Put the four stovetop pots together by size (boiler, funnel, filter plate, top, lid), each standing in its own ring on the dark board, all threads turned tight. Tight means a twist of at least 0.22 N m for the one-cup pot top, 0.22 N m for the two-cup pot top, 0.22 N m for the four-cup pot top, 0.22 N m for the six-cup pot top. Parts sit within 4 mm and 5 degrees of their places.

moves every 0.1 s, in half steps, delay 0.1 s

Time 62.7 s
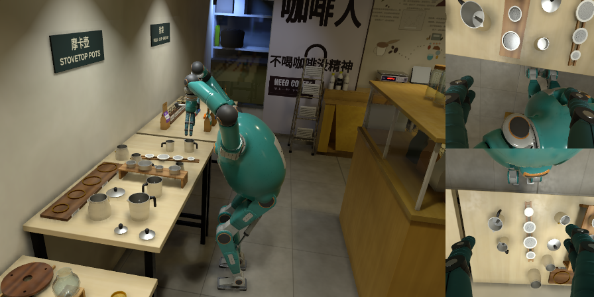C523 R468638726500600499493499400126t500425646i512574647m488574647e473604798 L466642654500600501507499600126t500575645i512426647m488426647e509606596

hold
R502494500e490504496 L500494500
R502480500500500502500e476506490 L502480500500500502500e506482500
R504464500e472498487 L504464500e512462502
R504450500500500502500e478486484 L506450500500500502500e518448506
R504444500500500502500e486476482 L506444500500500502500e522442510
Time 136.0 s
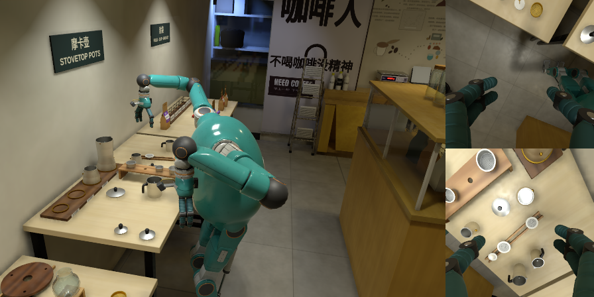C523 R402653703499600500427499569100t500440645i512558646m488558647e468607739 L477654477500600500476500597069t500546646i512460647m488460647e544627473

R597502553 Lt500501500i500504500m500504500
R596504550499500497500 Lt500493499i500509499m500509499
R590504548 Lt500498499i500502499m500502499
R567504536 Lt500490498i500504499m500504499
R541504522501500498500 Lt500499500i500495500m500495500
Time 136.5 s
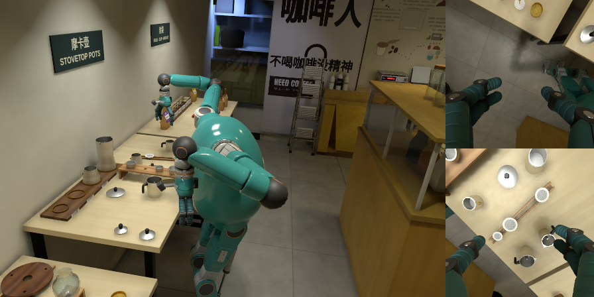C523 R426654716499600500427500569100t500440645i512558646m488558647e496608739 L477654477500600500476500597056t500539645i512466646m488466646e544627473

R518502510 Lt500501500
R506500502 Lt500503501
R500500500
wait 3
L498502499
L497506501502498501500
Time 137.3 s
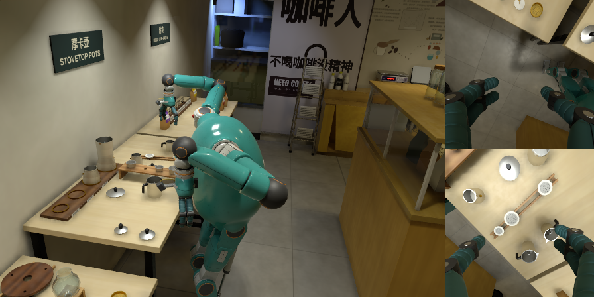C523 R428655717500600500427500569100t500440645i512558646m488558647e499608739 L477654477500600500476500597060t500539646i512462646m488462646e544627473

L495508502504496502500e499512497
L493510501506496502500e495518496
L490514502506496502500e495520496
L489518504507494503500e494518498
L486518507507494503500e495524496
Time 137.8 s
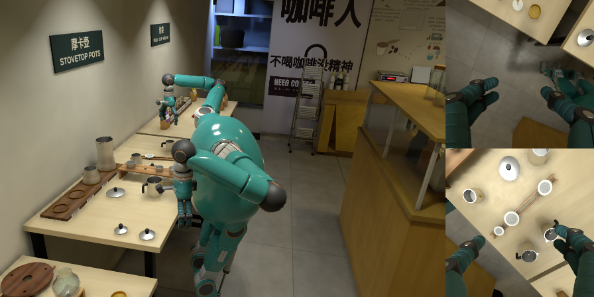C523 R428655717500600500427500569100t500440645i512558646m488558647e499608739 L475657478498600504473496596060t500539646i512462646m488462646e543631472

L483520508508494506500e491528496
L479522508508494506500e487532494
L476526511511492505500e481530494
L472526514514492504500e481530494
L470528518514494504500e481534494
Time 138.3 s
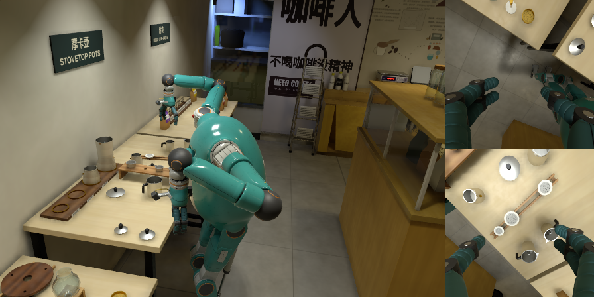C523 R428654717500600500427500569100t500440645i512558646m488558647e499608739 L469663480493599512467486593060t500539646i512462646m488462646e539639471

L466530522514494504500e473538493
L460528526514494504500e469538495
L457530529514496502500e459540493
L453526534514496504500e457536494
L450528539514496502500e454538495
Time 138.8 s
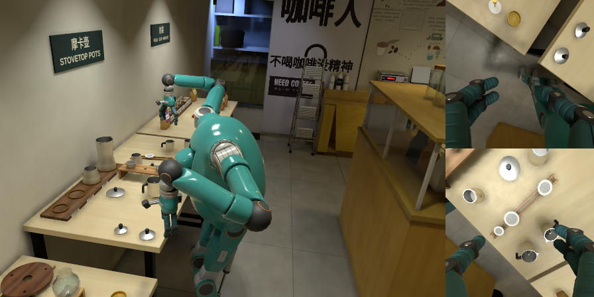C523 R428655717500600500427500569100t500440645i512558646m488558647e499608738 L459671487490596525463473589060t500539646i512462646m488462646e530649469

L448524545516498503500e449536497
L445520550514500502500e442536499
L443518556513502499500e437530499
L442516562513502499500e432524501
L443512565512504498500e431520503
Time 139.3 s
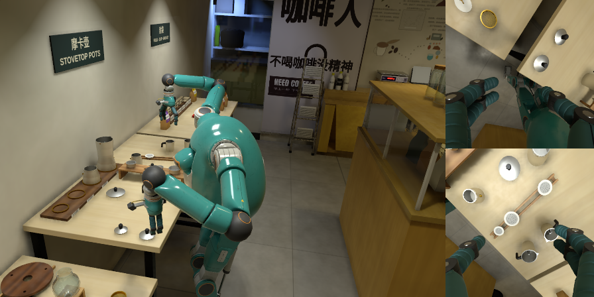C523 R428655717500600500427500569100t500440645i512558646m488558647e499608739 L444677501490592538462461584060t500539646i512462646m488462646e513657469

L446510570510506498500e426516505
L447506573508506497500
L450504574506506496500
L452500575503506497500e421494511
L458498578500508496500e423486512
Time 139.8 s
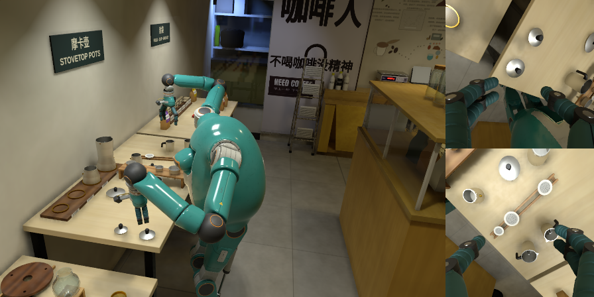C523 R428655717500600500427500569100t500440645i512558646m488558647e499608739 L430679521495589545466457583060t500539646i512462646m488462646e492659471

L462496577498508495500e423480517
L467494575497508497500e426476520
L473496571494508498500e428472521
L477498568491508496500e431468523
L479496563488506497500e435460524
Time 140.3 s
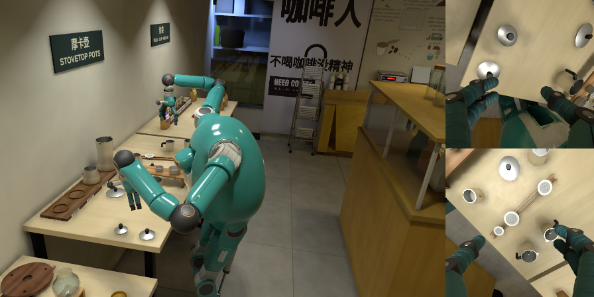C523 R428655717501600500427500569100t500440645i512558646m488558647e499608739 L421678541503591541471462587060t500539646i512462646m488462646e472652476

L483494558487504499500e441454526
L488498552487504499500e445456526
L489496545486504498500e449452528
L490498539485502500500e453452528
L491498535484502502500e459450528
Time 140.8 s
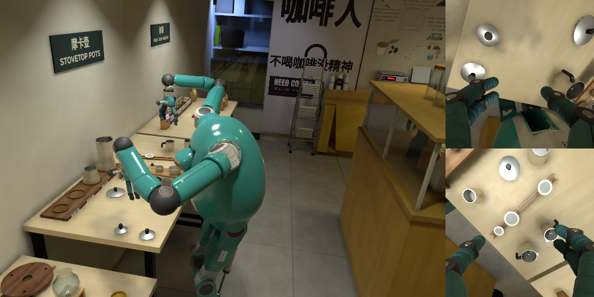C523 R428655717500600500427500569100t500440645i512558646m488558647e499608739 L417677556506596528474474593060t500539646i512462646m488462646e457639484

L494500528484502502500e464452528
L494496524484500502500e471450527
L495500517484500502500e475454526
L494498513485498504500e481454524
L495500511486498503500e482460522
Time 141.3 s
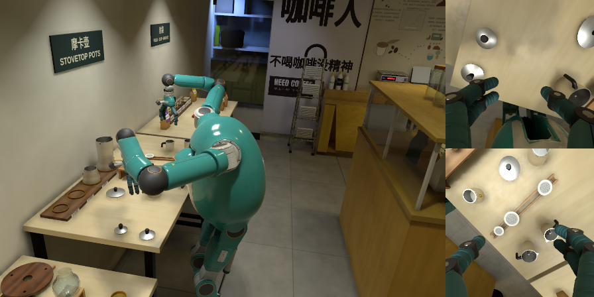C523 R428655717500600500427500569100t500440645i512558646m488558647e499608739 L415677562505599513475489596060t500539646i512462646m488462646e449626491

L494498508488498503500e484464521
L494498504488498503500e489466519
L497498503489498504500e493470517
L497498501492498503500
L497498501493498501500e493480510
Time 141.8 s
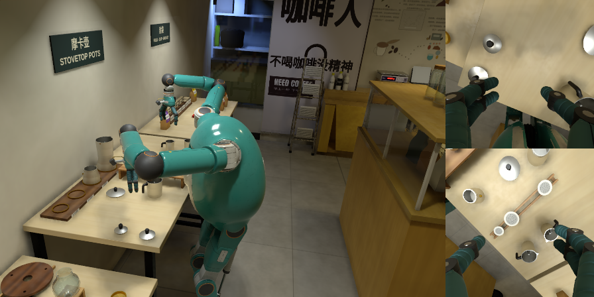C523 R428655717500600500427500569100t500440645i512558646m488558647e499608739 L413677564502600502473498596060t500539646i512462646m488462646e446618496

L496498498495498502500
L498498499497500503500
L498500499497500501500
L500500500
hold
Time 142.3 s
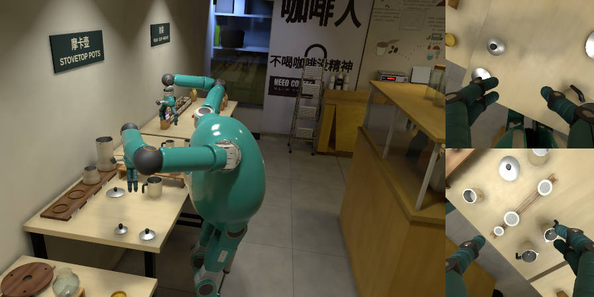C523 R428655717500600500427500569100t500440645i512558646m488558647e499608739 L413676563500600498472502596060t500539646i512462646m488462646e445616497

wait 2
B500500499
B499500494
B498499486
B497499476
B496499467
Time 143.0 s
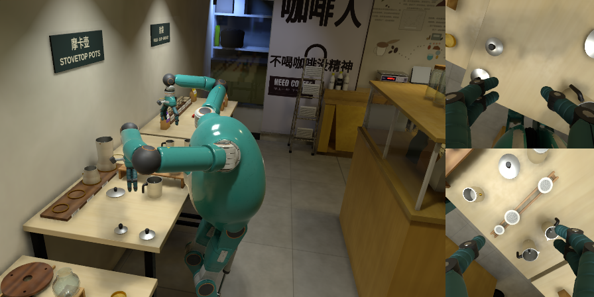C523 R433655720500600500430500572100t500440645i512558646m488558647e505608739 L412676567500600498476502597060t500539646i512462646m488462646e441616500

B494498459
B493497451
B492497443
B491498437
B491498431
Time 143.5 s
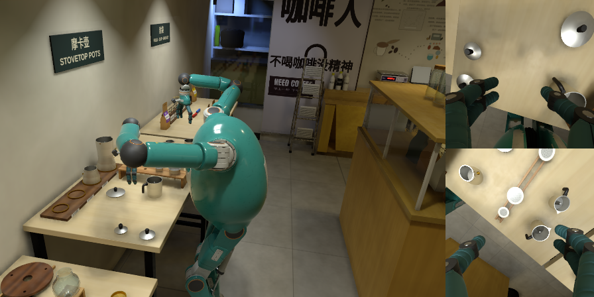C523 R456655732500600500443500582100t500440645i512558646m488558647e534608738 L410676585500600498493502600060t500539646i512462646m488462646e426616515

B490497427
L500500500 B490497423
B489497420
B489497418
B489497418
